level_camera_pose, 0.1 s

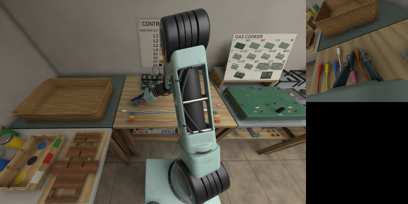R -138 541 468, -81 57 9, 11 0 99, 21. Base. Camera 564, 0 76 65, 100 0 0
R466635367419557509511500599021 B500500500

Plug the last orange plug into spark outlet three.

R466636367419557509511500599021
